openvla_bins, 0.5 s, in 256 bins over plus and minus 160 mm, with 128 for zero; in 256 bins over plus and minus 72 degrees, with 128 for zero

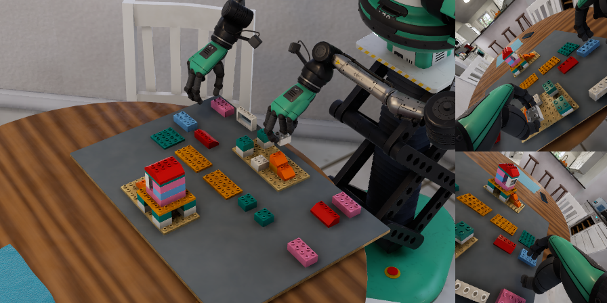R -53 -146 1906, -1 79 62, -82 35 -46, 40, tips 14 19 124, 23 74 125, 7 74 125, -10 41 65, -22 39 59. L 130 -44 1787, -3 78 62, 84 -32 44, 27, tips 15 -25 124, 24 -68 125, 7 -68 125, -10 -43 56, -22 -42 51. Base. Camera 1162, 1 -79 -62

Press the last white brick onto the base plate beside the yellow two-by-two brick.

115 116 143 128 128 128 105 128 128 128 128 128 128 128 128 128 128 127 129 128 128 128 127 145 146 128 127 127 33 128 128 128 128 128 128 128 128 128 128 128 128 128 128 128 128 128 128
